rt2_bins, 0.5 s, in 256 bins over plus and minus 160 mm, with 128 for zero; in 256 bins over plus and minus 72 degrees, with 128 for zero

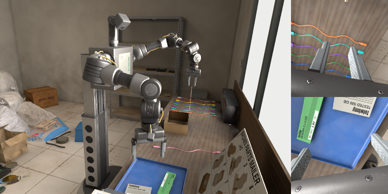R 474 -608 144, 0 1 -100, -87 -50 0, 110. L 597 269 271, 0 0 -100, -100 -2 0, 35. Base. Camera 637 -1297 611, -25 93 -29, 96 27 3

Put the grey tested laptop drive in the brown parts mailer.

0 119 80 96 127 128 96 0 128 128 128 128 128 128 173 128 128 128
